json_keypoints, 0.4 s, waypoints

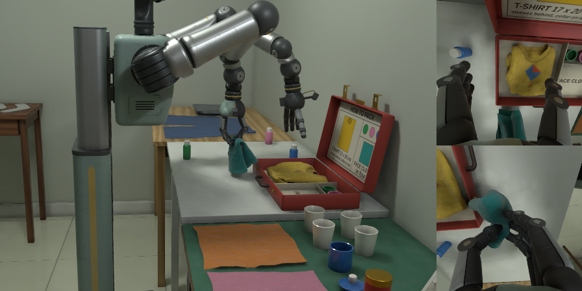R 371 74 921, -1 1 -100, -100 6 1, 10, tips 0 -21 144, 23 0 147, 0 7 148, -23 -3 145. L 625 76 949, 16 -5 -99, -8 -100 4, 126, tips 0 76 145, 23 -74 146, 0 -74 147, -23 -74 147. Base. Camera -29 -1598 1312, 20 95 -24, 98 -20 3
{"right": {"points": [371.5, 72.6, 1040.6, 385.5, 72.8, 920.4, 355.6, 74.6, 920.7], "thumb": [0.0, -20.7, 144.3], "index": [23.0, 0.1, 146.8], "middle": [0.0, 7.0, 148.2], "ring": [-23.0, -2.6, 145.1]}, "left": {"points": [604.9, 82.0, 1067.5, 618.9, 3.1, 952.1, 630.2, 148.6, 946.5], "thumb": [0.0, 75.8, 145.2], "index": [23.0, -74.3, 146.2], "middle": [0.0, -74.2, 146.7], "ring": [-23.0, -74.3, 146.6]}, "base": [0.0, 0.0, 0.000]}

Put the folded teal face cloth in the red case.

{"right": {"points": [406.2, 9.6, 1104.1, 423.8, 9.9, 985.0, 403.8, 11.0, 983.8], "thumb": [0.0, -8.1, 140.3], "index": [23.0, -7.1, 143.7], "middle": [0.0, -3.2, 143.9], "ring": [-23.0, -6.0, 143.9]}, "left": {"points": [590.4, 116.0, 1065.2, 618.1, 38.6, 951.3, 631.7, 184.1, 949.5], "thumb": [0.0, 75.6, 145.2], "index": [23.0, -74.4, 146.1], "middle": [0.0, -73.7, 146.7], "ring": [-23.0, -74.0, 146.7]}, "base": [0.0, 0.2, 0.000]}
